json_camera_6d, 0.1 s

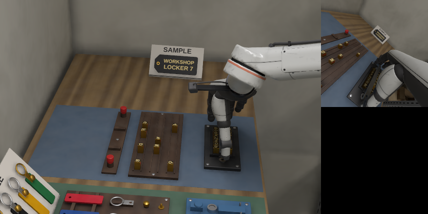R 150 65 1359, 0 85 53, -7 -53 85, 136, tips 22 -21 172, 30 147 177, 6 155 176, -17 147 172, -39 143 148. Base. Camera 799, 3 -86 -51
{"arm": {"position": [0.150, 0.065, 1.359], "rotation": [-0.997, 0.035, -0.063, -0.072, -0.526, 0.847], "gripper": 0.136, "thumb": [0.022, -0.021, 0.172], "index": [0.030, 0.147, 0.177], "middle": [0.006, 0.155, 0.176], "ring": [-0.017, 0.147, 0.172], "little": [-0.039, 0.143, 0.148]}, "base": [0.000, 0.000, 0.000]}

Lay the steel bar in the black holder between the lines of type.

{"arm": {"position": [0.150, 0.067, 1.361], "rotation": [-0.997, 0.050, -0.054, -0.072, -0.533, 0.843], "gripper": 0.136, "thumb": [0.021, -0.017, 0.172], "index": [0.030, 0.147, 0.176], "middle": [0.006, 0.148, 0.177], "ring": [-0.017, 0.147, 0.172], "little": [-0.040, 0.145, 0.147]}, "base": [0.000, 0.000, 0.000]}
